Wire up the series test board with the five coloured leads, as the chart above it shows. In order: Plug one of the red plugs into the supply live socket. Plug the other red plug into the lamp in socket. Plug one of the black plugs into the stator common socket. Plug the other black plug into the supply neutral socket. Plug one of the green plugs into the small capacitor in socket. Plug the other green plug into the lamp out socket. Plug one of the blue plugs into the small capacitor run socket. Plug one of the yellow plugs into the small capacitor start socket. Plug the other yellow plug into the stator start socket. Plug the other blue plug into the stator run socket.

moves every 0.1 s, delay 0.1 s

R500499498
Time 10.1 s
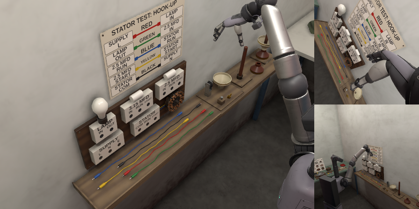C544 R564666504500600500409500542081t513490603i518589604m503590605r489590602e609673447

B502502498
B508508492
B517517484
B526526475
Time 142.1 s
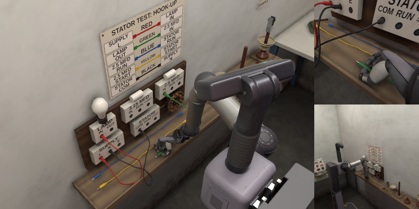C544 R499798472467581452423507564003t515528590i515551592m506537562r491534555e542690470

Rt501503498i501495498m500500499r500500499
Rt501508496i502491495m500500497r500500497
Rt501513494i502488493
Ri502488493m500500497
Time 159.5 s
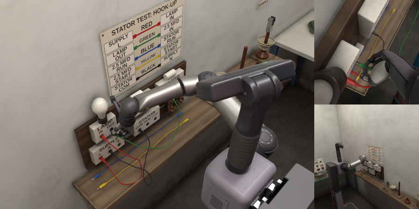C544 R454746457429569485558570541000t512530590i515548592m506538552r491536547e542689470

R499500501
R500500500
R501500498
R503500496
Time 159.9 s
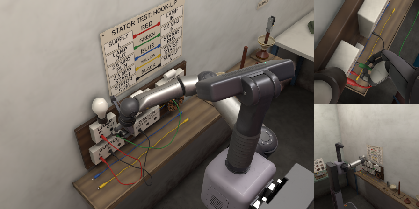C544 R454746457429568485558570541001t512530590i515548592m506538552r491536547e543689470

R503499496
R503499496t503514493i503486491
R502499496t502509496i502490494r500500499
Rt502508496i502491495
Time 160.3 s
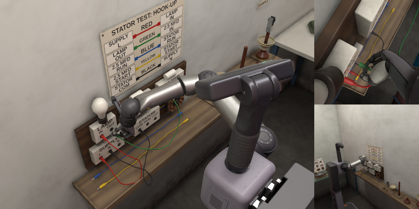C544 R455746456429568485558570541001t513530590i515548592m506538552r491536547e543688470

hold
hold
hold
R501496500
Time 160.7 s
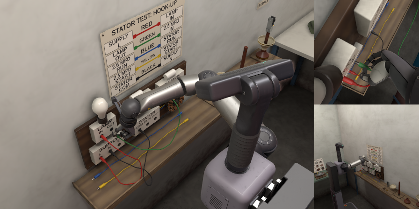C544 R455746456429569485558570541001t513529590i517548592m506538552r491536546e543688470

R501494501
R500493502
R498494503
R497496503
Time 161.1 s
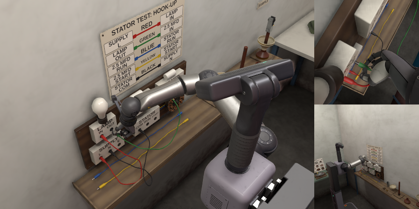C544 R455744457429569485558570541001t513529590i517548592m506538552r491536546e544688470

hold
hold
R499499500
hold
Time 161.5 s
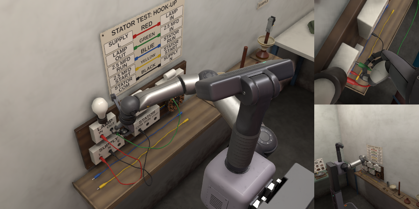C544 R455744457429569485558570541001t513529590i517548592m506538552r491536546e543688470

hold
hold
R499500499
R499500500
R498500500
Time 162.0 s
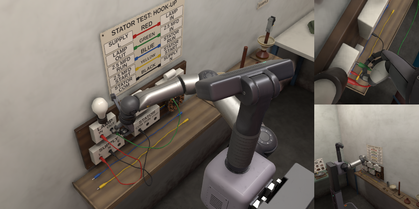C544 R454744458429569485558570541001t513529590i517548592m506538552r491536546e543688470

R498500501
Rt503509495i501490494r500500501
Rt503511495i501489493
Rt503513493i501487491
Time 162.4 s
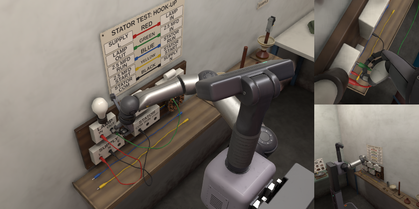C544 R454744458429569485558570541001t513529590i517548592m506538552r491536546e543688470

Rt503515492i501485490
Rt504517491i502484489
Rt503513494i501488492
R500500499t503508496i502492495r500500499
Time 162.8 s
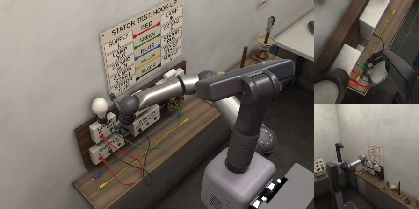C544 R454744458429568485558570541001t513529590i516548592m506538552r491536547e543688470

Ri501492495
Rt502509495i500490494
hold
R499500500t502511495i502490494r500500501
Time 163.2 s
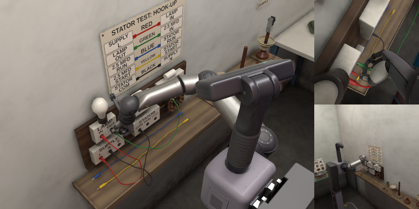C544 R454744458429568485558570541001t514529590i515548592m506538552r491536546e543688470

R499500501502502502500t502510495
R499501501506507505500
R499501500510511507500t503512494i502489493
R498501500513515509500t504514493i503487492
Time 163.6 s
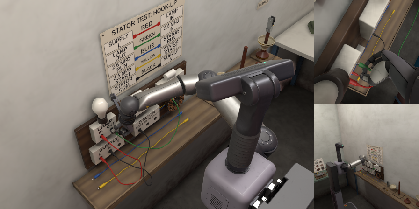C544 R454744458427567488558570542001t513529590i515548592m506538552r491536547e543688470

R498500500514516510500t504516491i502485490
R497499500513516510500t504518489i502483488
R498499500511514509500t505520488i504481487
R498499502t505521487i504480486
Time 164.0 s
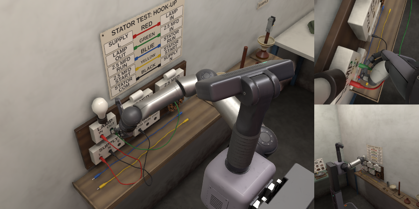C544 R453744459420559511558570542001t512530590i516548592m506538552r491536547e541685468

R498498502i505480485
R498498503t506521486
hold
hold
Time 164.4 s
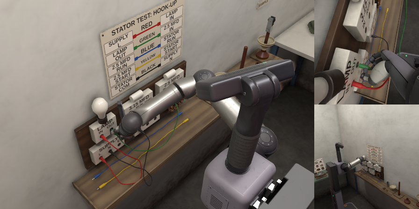C544 R453744459418554520557571542000t512530590i515548592m506538552r491536547e539684466

hold
R499499501
R500499500
R502498500
R503498499
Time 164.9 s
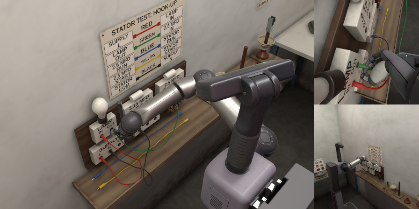C544 R452744459418554520557571542000t512530590i515548592m506538552r491536547e539684466

hold
R503497499
R503497500
hold
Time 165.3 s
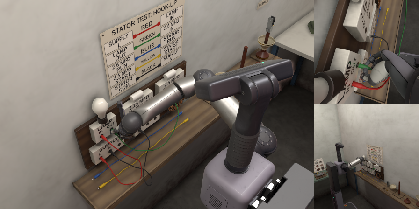C544 R453744459418554520557571542000t512530591i515548593m506538552r491536547e539684467

hold
R502498500
R500498501
R499498502
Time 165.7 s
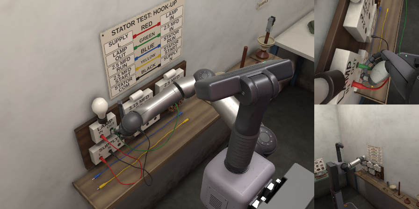C544 R453744459418554520557571542000t512530591i515548593m506538552r491536547e540684467

R499497503
hold
hold
R499498502
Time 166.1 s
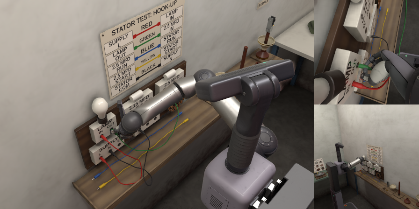C544 R453744460419554520557570542000t512530591i515548593m506538552r491536547e539684467

hold
hold
R501498501
R502498499
R503497499
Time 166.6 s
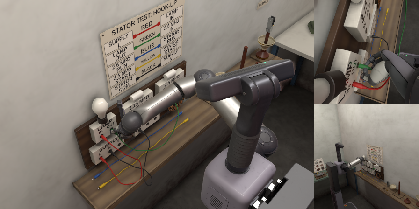C544 R453744460419554520557571542000t512530591i515548593m506538552r491536547e539684467

hold
R503497500
R503497500
hold
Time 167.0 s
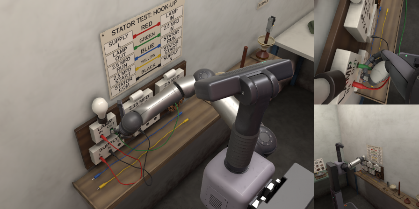C544 R453744460419554520557570542000t512530591i515548593m506538552r491536547e540684467

hold
R502497500
R501497501
R500497502
R499497502
R499497502501501500500e500503501
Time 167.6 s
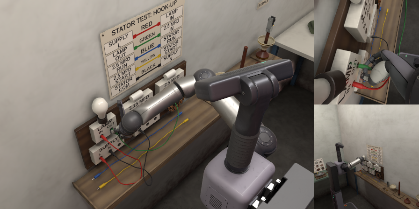C544 R453744460419555520557570542000t512530591i515548593m506538552r491536547e540684467

hold
Rt506521485i505478483
hold
hold
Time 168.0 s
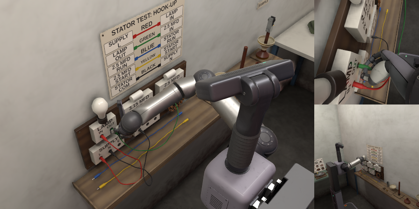C544 R453743460419555521558570542000t511530591i515549593m506538552r491536547e539684467

R499497502
R498497503t508528477i507473474
R496497505t509529475i508472472
R495497506t509529474i508472471
R494497507t509529474i508471471
R494498507
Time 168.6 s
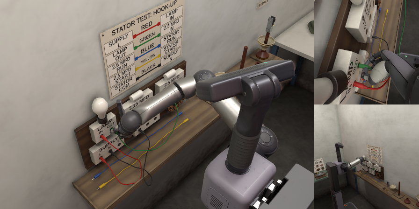C544 R452743460419555521558570542000t512532590i515550593m506538552r491536547e539685467

R496498506
Rt509527475
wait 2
R500499502t508524478i508470474m500500501
R502500498t505513491i504481487m500499504r500498503
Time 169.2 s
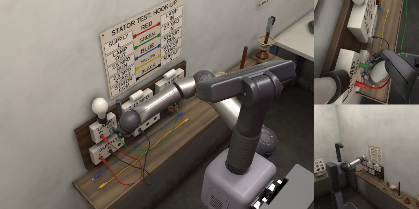C544 R452743460419555521558570542000t511534590i515552593m506538552r491536547e539685466

R502500497t504496499i501498496m500500505r501498506
Rt503488501i500506498m500498507r500499505
Rt503487502i499508499m499499506r500499506
Rt501490501i499508500m499500505r500500506
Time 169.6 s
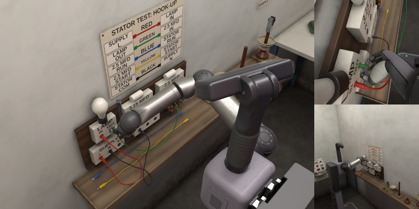C544 R452743460419554521558570542006t514527590i515553591m506536559r491534552e539684466

Rt500497500i499502501r500500506
hold
hold
Ri500499500
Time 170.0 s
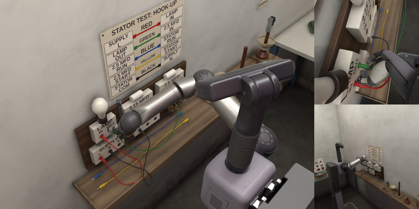C544 R452743460419554521558570542014t514521591i514558592m505537562r491534557e539684466

Rm501500501
Rr501500500
hold
Rr500500499
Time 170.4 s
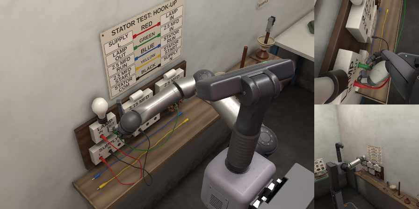C544 R452743460419555521558570542013t514521591i514557592m506536562r492534557e539684466

Rr500500499
Ri500501500
R500499499t499491500i499509499r500500499
R502497500t498485503i498517505
R509493498t499482510i499522513m499500500
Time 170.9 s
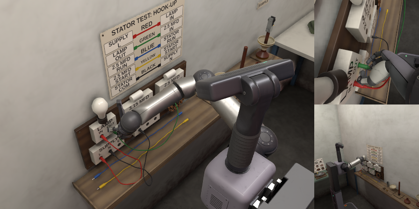C544 R452743460419555521558570542024t514514592i513565593m506537563r492534556e539684466

R519488495t499483512i499518512
R533483492501496499500t500488510
R546478491503490498500
R553475496506482496500t500497501
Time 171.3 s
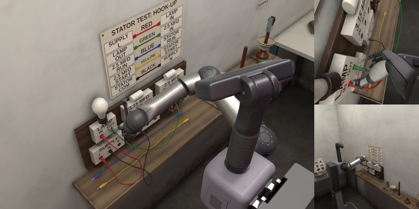C544 R459739458419555519557570544051t513497604i512583605m505537563r492534556e543682468

R554473504509475494500
R552473512511470493500
R550474516513468492500
R549477519515468491500
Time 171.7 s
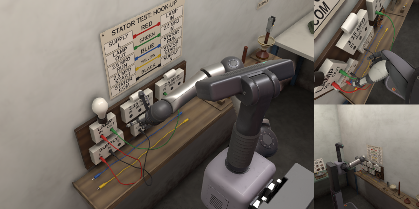C544 R477730460419559502545561565052t513496605i512583605m505537563r492534556e563676474

R548481521517468490500
R547485525518469490500
R546489528519470489500e568526496
R545493531520471489500
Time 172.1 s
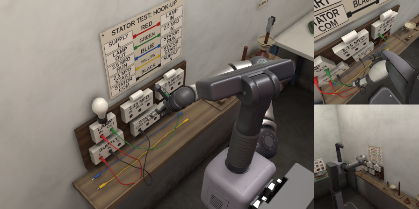C544 R496724469430570484519539590052t513495604i512583605m505537563r492534556e594680475

R544497533521472488500
R544499534522472487500
R544499535522473486500
R544499535522474485500
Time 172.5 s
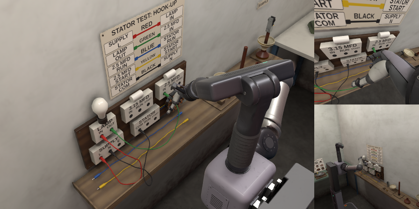C544 R510724479444581482495518598052t513495604i512583605m505537563r492534556e609689472

R544499535523475485500
R543501534523475484500
R543502533523475484500
R540505532523476482500
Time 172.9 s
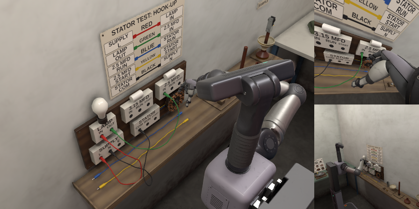C544 R526724491463593492467496594052t513495604i512583605m505537563r492534556e622701465

R537509530523477482500
R532515527523477481500
R528522525523478480500
R522529522523478479500
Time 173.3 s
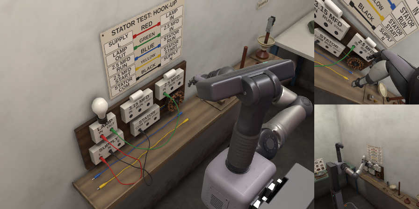C544 R540729503485598512438481576052t513495604i512583605m505537563r492534556e630713457

R518534521523479479500
R513541518522479479500
R509547516522479478500
R506552514521479478500e502496497
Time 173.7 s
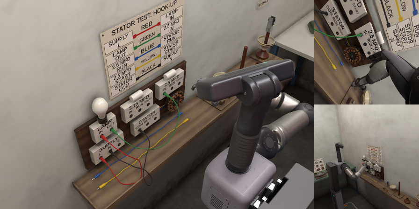C544 R546742511503593536417482553052t513495604i512583605m505537563r492534556e632716454

R503554513521480477500e501486503
R501558512520480477500e496481510
R498561511519480477500
R493562512517482479500
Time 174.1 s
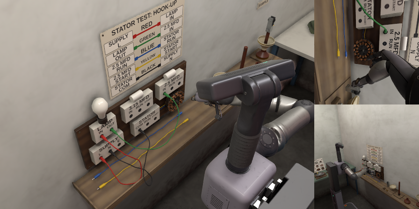C544 R548761516515579560404496529052t513495604i512583605m505537563r492534556e631711456

R489559512515484482500
R485554512512487485500
R483546511509490489500
R485536508506494492500
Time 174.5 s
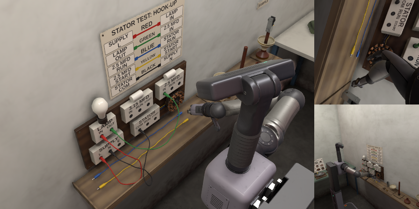C544 R544778521518567572402511514052t513495604i512583605m505537563r492534556e622707465

R488525505504496495500
R493514502
hold
R498501500
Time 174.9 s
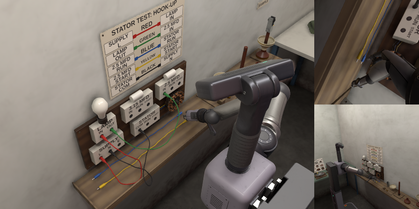C544 R541786523518562576402516510052t513495604i512583605m505537563r492534556e610706473

hold
hold
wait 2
R499502499
R497507499
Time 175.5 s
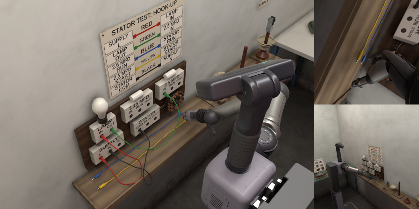C544 R540787523518562576402516510052t513495604i512583605m505537563r492534556e610706473

R496513499
R496517499
R501516495
R507512491
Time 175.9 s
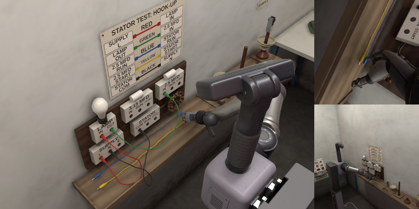C544 R540791523518562576402516510052t513495604i512583605m505537563r492534556e606707475

R513506485
R516502482
R515501484i502499501
R511501488i503499501
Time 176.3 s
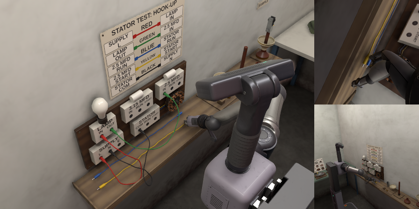C544 R544793518518562576402515510053t513495604i511584604m505537563r492534556e611708473

R506501493
Ri503498501
hold
Ri504497501
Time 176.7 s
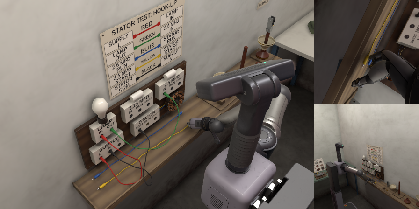C544 R546793516518562576402515510053t513495604i511585605m505537563r492534556e612708472

hold
hold
R500496500i504497501
R498492504
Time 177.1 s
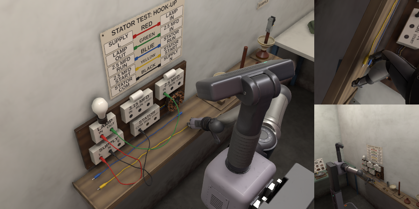C544 R545793516518562577402515510052t513495604i512584605m505537563r492534556e612708472

R492490513
R484490523i501499501
R477492531i498501500e476497512
R473496535
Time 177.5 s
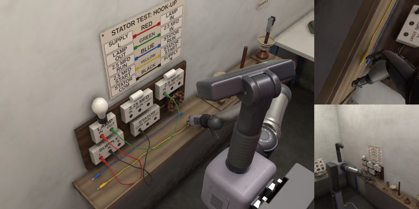C544 R543790521518562576402516510052t513495604i515582606m505537563r492534556e609706474

R474500534i498501499
R476503530
R484507520
R492510509
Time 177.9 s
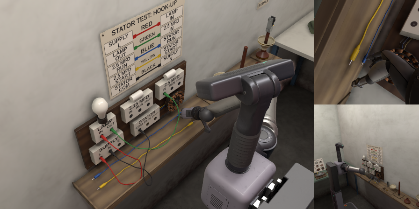C544 R534791533518562576402516510052t513495604i513583605m505537563r492534556e598706478

R503509497
R511506487
R517503481
R519502480
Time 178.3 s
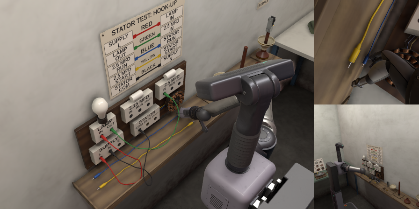C544 R534793533518562576402515510053t513495604i510585604m505537563r492534556e598708478

R516501483i504497502
R512501487
R508501491i504496502
Ri505495502
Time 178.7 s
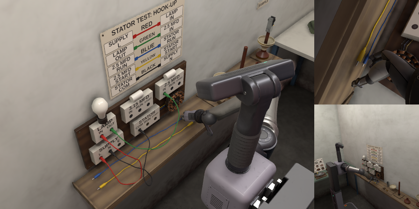C544 R539793528517562577402515510054t513495604i510587604m505537563r492534556e604707476

Ri505495502
Ri506495502
Ri506495502
Ri507494502
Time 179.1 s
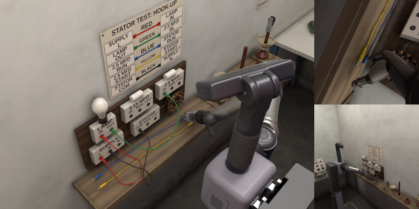C544 R540792527517562577402514510053t513495604i510585605m505536563r492534556e605707476

R502503498t500504498i503493498
R502501498t500510493i502488490
R502496499t500513486i502487487
R501488500t500510488i502488489
